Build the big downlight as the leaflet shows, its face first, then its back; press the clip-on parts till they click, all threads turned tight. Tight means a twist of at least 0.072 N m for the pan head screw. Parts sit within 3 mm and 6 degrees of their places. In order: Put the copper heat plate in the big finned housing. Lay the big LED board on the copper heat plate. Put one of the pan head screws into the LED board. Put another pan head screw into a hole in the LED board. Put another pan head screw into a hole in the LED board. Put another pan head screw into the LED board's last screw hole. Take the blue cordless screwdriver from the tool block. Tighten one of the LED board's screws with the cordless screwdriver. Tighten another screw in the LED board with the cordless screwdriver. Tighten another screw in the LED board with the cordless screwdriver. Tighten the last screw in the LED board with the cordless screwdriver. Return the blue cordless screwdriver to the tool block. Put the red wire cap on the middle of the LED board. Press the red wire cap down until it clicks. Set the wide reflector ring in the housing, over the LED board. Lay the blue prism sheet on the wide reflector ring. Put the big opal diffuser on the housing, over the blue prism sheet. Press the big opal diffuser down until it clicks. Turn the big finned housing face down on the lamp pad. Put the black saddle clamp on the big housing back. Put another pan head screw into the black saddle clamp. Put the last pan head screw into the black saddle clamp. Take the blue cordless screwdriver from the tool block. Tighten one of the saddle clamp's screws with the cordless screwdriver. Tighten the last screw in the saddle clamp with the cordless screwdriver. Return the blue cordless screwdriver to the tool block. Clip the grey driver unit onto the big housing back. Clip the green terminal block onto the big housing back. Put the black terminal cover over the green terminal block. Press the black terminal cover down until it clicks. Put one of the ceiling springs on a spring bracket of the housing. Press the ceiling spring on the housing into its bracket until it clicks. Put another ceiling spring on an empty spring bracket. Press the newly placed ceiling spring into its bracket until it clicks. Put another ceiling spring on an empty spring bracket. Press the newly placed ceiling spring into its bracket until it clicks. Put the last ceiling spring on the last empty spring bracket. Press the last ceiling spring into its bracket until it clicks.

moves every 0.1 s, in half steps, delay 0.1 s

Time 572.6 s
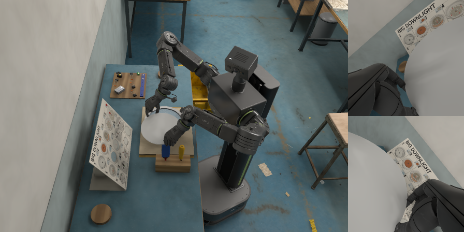C546 R483782520500600500411500454020t512517605i513562605m505537563r491534555l482533550e500727606 L508781474500600500589500547020t512483604i512438606m506464562r492467555l482467550e581718432

B498499500
B497498501
Lt508497500 B496496501
Rt508503500 B494495501
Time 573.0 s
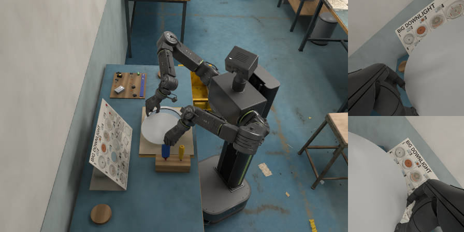C546 R484782520500600500411500454020t512517604i513562605m505537563r491534555l482533550e500727607 L509781474500600500588500547019t512483604i513438605m506464562r492467555l482467550e581718433

L500496508 B493495501
B493495502
B493495502
B492494502
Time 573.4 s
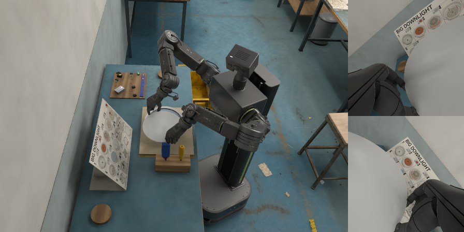C546 R485782523500600500411500454020t512517604i512562605m505537563r491534555l482533550e502727610 L510781478500600500588500547019t512483604i513438605m506464562r492467555l482467550e584718436

B492494502
Lt508498500 B492494502
B492494501
Li501503500 B492494501
